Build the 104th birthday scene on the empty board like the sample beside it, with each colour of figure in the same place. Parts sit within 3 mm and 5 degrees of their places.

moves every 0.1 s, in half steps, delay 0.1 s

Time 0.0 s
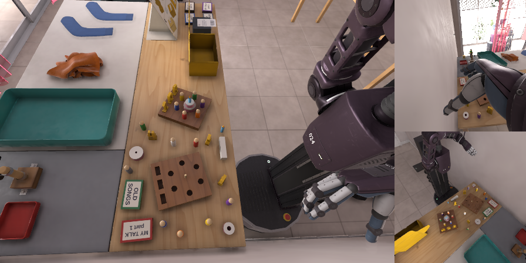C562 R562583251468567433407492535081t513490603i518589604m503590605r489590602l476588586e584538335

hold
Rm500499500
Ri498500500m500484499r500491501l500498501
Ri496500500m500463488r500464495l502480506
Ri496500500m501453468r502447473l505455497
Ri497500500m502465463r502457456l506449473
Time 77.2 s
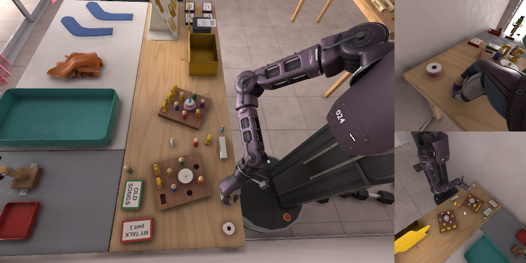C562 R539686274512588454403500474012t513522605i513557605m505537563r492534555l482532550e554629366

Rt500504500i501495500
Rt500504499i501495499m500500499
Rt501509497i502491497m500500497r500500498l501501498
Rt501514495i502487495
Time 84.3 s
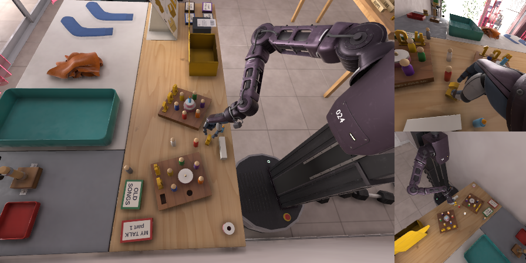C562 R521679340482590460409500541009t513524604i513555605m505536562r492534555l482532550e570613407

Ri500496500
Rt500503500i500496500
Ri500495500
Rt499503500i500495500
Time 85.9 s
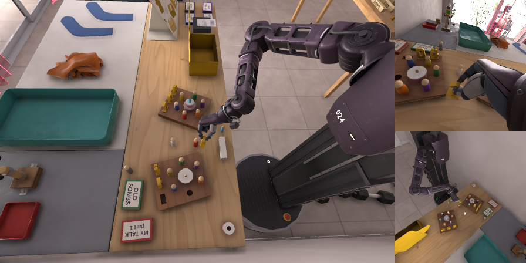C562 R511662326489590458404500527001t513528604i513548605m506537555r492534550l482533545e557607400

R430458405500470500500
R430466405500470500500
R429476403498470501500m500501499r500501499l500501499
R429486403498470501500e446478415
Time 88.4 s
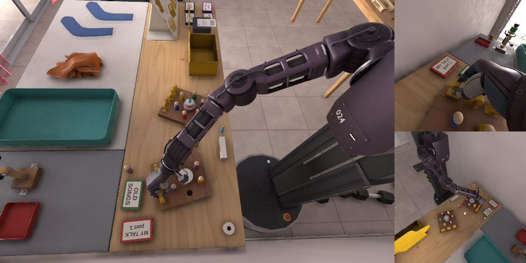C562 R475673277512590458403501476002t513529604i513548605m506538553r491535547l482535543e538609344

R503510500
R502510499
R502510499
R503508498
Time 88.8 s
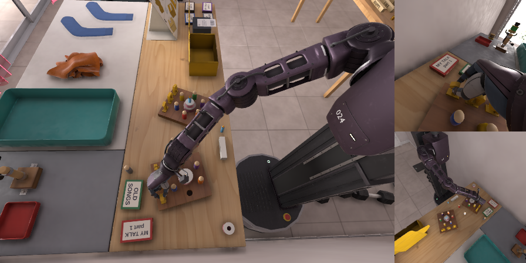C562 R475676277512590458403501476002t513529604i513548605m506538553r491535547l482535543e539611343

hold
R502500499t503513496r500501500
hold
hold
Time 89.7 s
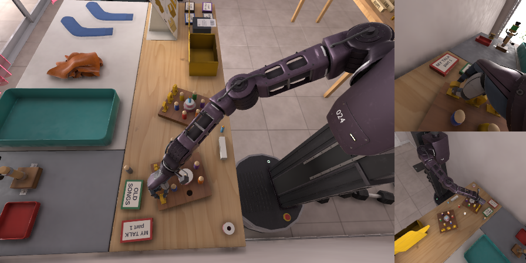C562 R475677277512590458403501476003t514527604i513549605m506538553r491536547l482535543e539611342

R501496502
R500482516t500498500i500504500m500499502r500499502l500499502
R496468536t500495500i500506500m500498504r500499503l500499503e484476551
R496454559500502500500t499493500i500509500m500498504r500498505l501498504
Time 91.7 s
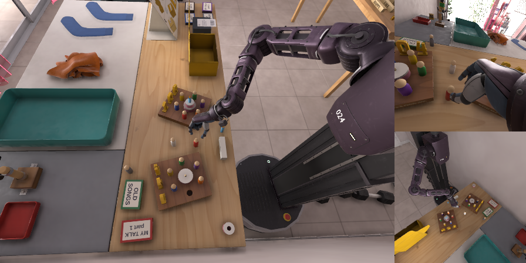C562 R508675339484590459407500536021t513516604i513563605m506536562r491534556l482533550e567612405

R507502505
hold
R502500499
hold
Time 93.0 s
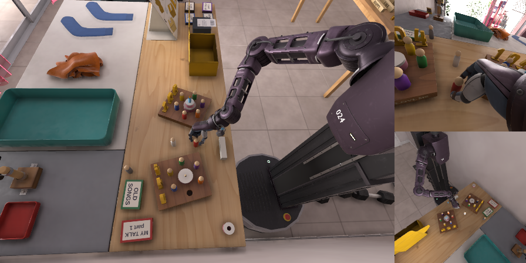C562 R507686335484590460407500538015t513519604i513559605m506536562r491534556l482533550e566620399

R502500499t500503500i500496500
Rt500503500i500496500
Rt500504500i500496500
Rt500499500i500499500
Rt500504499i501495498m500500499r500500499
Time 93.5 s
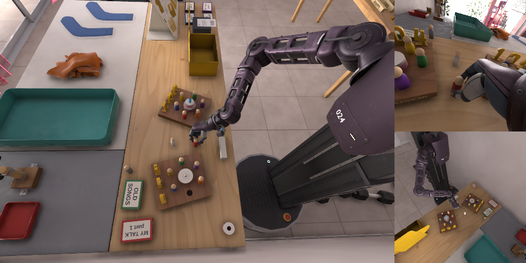C562 R507686335484590460407500538010t513523604i513555606m506536562r491534556l482533550e566620398

Rt501510497i502490496m500500497r500500497l501500498
Rt501514496i502488496
R502486499m500500497
R500464497m500500497r500500498l501500498
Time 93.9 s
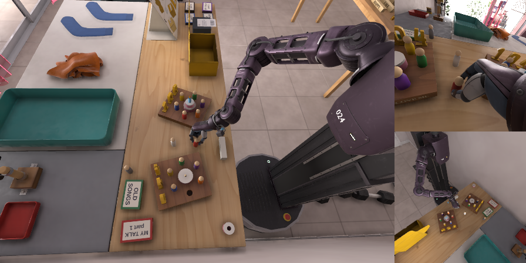C562 R507686335484590460407500538009t513524604i513553605m506536560r492534553l482533548e566620399

R499436488500498500500r500500498e485468514
R496416472500490500500t502512497m500500497r500500498l500500498e476460511
R496416455500484500500r500500498l500500498
R493432442500480500500
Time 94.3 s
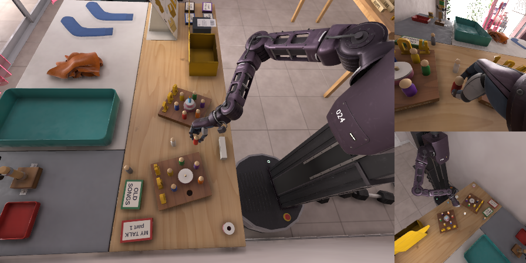C562 R506673332485590459406500534008t513524604i513553605m506536556r492534551l482533546e562613401

R491450431500476500500m500500498r500500498l500501498
R487460419500472500500
R487470406500466500500e453492453
R485480393500462500500m500501499r500501499l500501499e448492439
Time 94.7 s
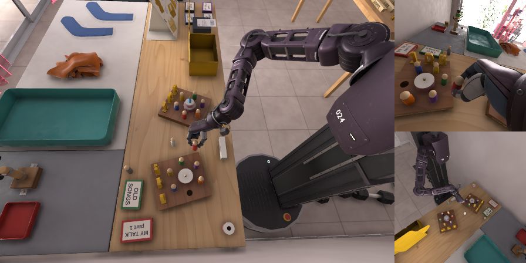C562 R505663318493590457402500517008t513524604i513553605m506536554r492534549l482534544e554612393

R485498387500460500500e450496430
R485516387500460500500e456504420
R486534391500462500500e463510417
R487546399498464501500m500500499r500501499l500501499e469512415
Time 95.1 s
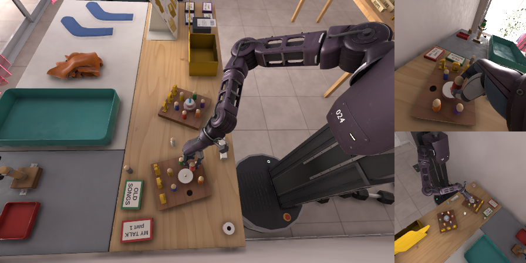C562 R502664296505590457401500490009t513524604i513553605m506537553r492535548l482535543e545612378

R490550422498472501500
R496552455500484500500
R500544484
R503532498
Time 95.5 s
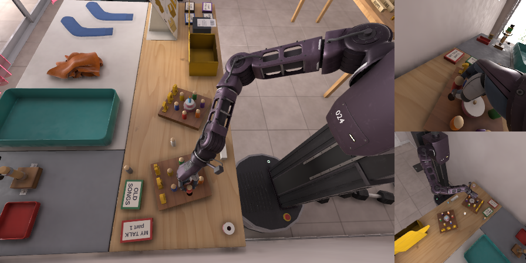C562 R500672283512590458403500474009t513524604i513553605m506537553r492535547l482535543e543614367

R502518499
R502512499
R502508499
hold
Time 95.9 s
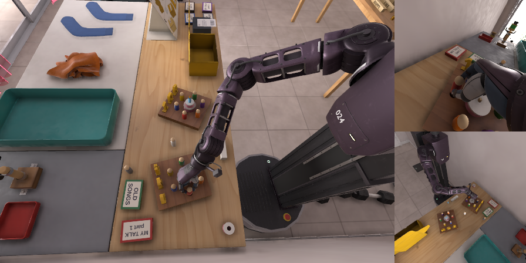C562 R500677282512590458404501474009t513524604i513553605m506537553r492535547l482535543e544617366

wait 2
R503500498
R504504499
R504508499503500500500
R503508500
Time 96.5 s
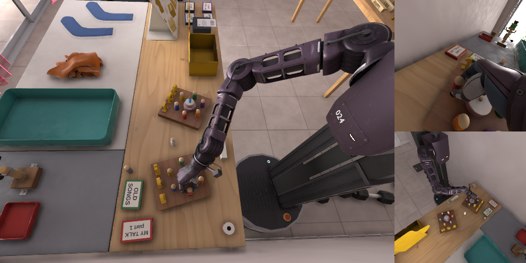C562 R500679283512590458403501474009t513524604i513553605m506537553r492535547l482535543e544617365

R502508499
R502508499
R503510498
R502510499
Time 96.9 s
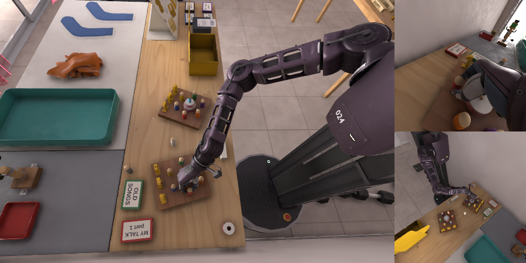C562 R500680283512591459404501474009t513524604i513553605m506537553r492535547l482535543e544618365

R502512499
R502510499
R502508499
hold
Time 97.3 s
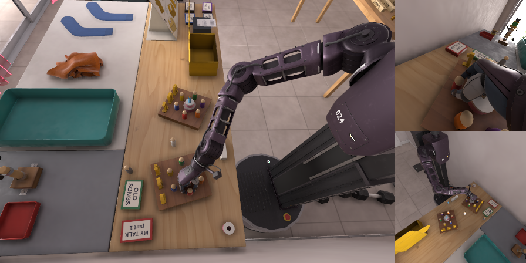C562 R501683283512591459404501474009t513524604i513553605m506537553r492535547l482535543e545619364

hold
hold
R503500498t501506499i500494499
R502502499t501500500i500499500
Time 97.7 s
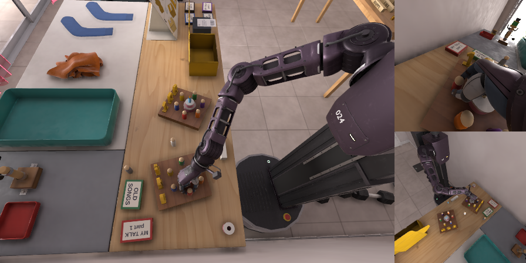C562 R500683283512591459403501474009t513524604i513554605m506537553r492535547l482535543e545620364

Rt500498500i500502500
Rt500496500i501504500
R503500498t499496500
R503494498i500503500m500500501r500500501l500500501
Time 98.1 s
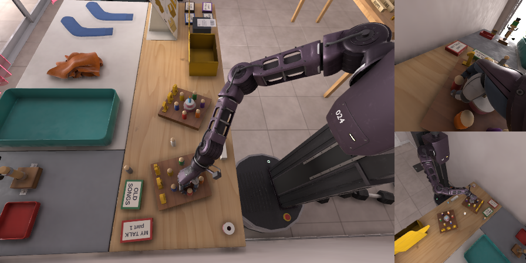C562 R500683283512591459403501474014t513520604i514557605m506537553r492535547l482535543e545620364

R503472498500498500500i500502500m500499505r500500503l500499503
R503454495503494500500t500495500i499506500m500499507r500499503l501497504
R516456485510480503500t500487500i499514500r500499506l500499503
R530472474518464506500m499500505r500499504l501498503e470454485
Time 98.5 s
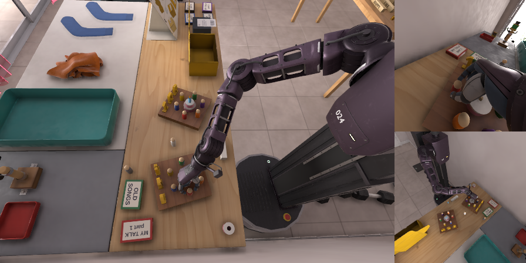C562 R502677282513592462405501468024t513514604i513565605m506536559r492534551l482533546e543615365

R539488465521454511500r500499504e472456471
R542500462523450513500r500500502l501499502e476462463
R543506464522450516500e481470459
R544506466521448517500t500499500l500500501
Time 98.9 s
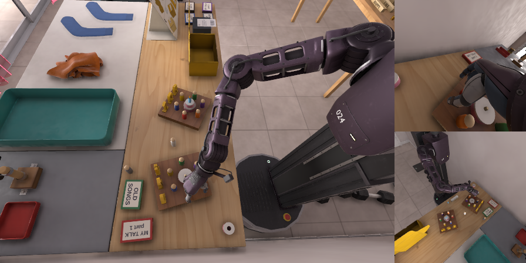C562 R510676276514597481421500439036t513506604i512573605m505536562r492534555l483532549e538608358

R544506466519450518500
R546506464518450519500
R546506464516450520500l500501501
R547506466514448522500
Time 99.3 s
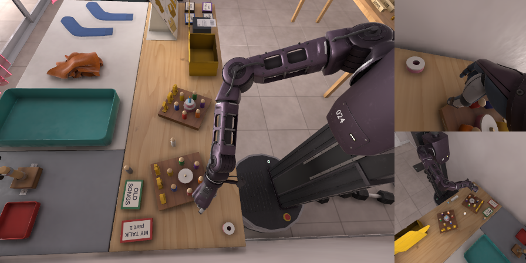C562 R517678270506600496443500418036t513505604i512573605m505536562r492534555l482532549e536605352

R547508466511450524500
R545508467510450525500
R547508469507450525500
R547508469505448526500e500490464
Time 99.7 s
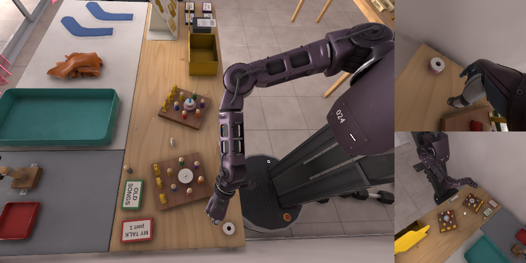C562 R525679264489599503475500403036t513505604i512573605m505536562r492534555l482533550e536603345

R547508469503450526500e501494466
R547508469500450526500e503500472
R546508471497452525500e506506478
R543508474496454524500
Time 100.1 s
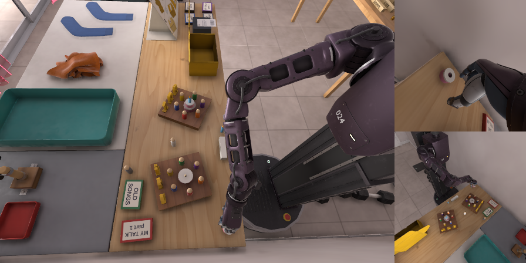C562 R535681257469595495515500401036t513505604i512573605m505536562r492534555l482533550e536602337

R535506480495462519500
R526506485495472514500
R515504490497482510500
R509502493499488506500
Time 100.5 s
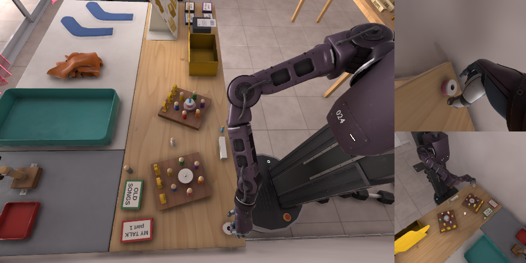C562 R540682254461591485535500406036t513505604i512573605m505536562r492534555l482533550e537603335

R506500495500494503500
R505500496498496501500
hold
hold
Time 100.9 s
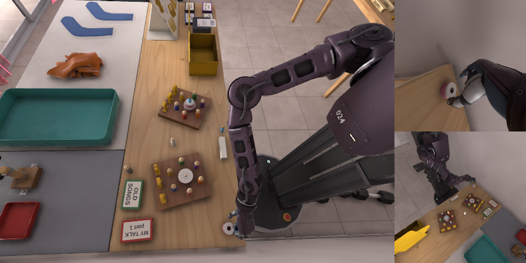C562 R541682253460590483539500408036t513505604i512573605m505536562r492534555l482533550e537604334

R496512498
R489526496501500502500
R485534494
R485532494t500505500i500494500
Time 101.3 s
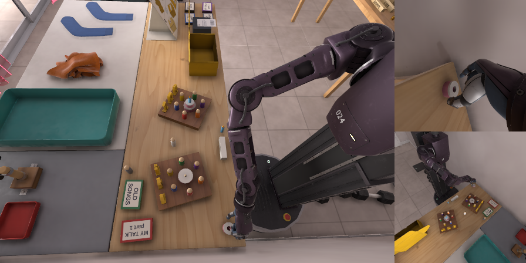C562 R539687252460590483539500408036t513505604i512573605m505536562r492534555l482533550e539606333

R491524495
R495514497t500505500i500495500e508520501
R499506498t500505500i500495500e505514506
R500502500t500504500i500495500e502508503
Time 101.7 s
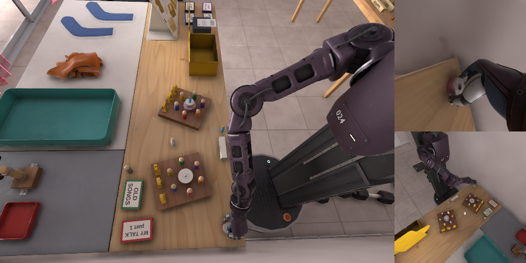C562 R537690251460590483539500408029t513510604i512567605m505536562r492534555l482533550e540609332

Rt500504500i500495500
Rt500504500i500495500
Rt500504500i500495500
Rt500501500i500498500
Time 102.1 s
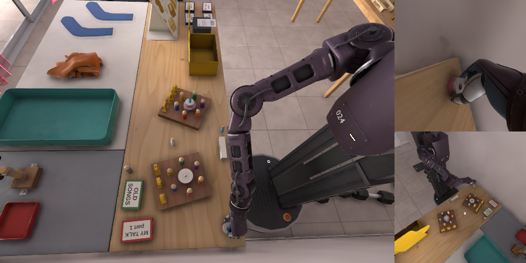C562 R537690251460590483539500408022t513514604i512562605m505536562r492534555l482533550e540610332

Rt500506499i501494499m500500499r500500499l500500499
Rt501512498i502489497m500500497r500500497l500500498
Rt501514498i502487497
Rt500514498i501486497m500500497l501500498
Rt501514497i501487497m500500497r500500498l501500498
R502488499r500500498
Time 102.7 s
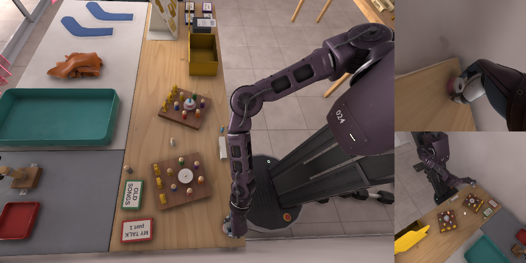C562 R537690251460590483539500408020t513516604i513560605m505536559r492534552l482533548e540610332

R500466500m500500497r500500498l500500498
R493442508500504500500
R482424522500508500500m501500498r499500498l500500498
R463426544500514500500
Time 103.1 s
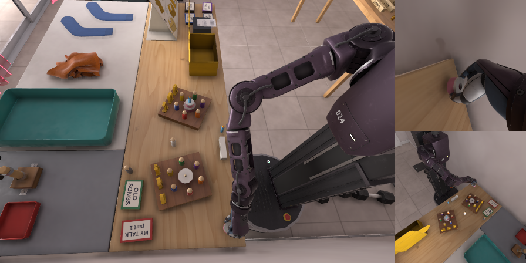C562 R536682252459590484538500407020t513516604i513561605m505536555r492534550l482533546e537602336

R445446563500520500500m500501498r500501498l500501498
R432466576500526500500e485470572
R429478578500528500500e491476570
R427480582500528500500
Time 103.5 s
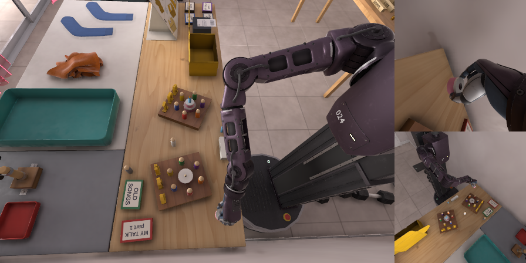C562 R524672265457590490524500403020t513516604i513561605m505537553r492535548l482534544e533595350

R429482581500528500500m500501500r499501499l500501499
R428482579502528499500
R429482578502528499500
R429484578501528502500
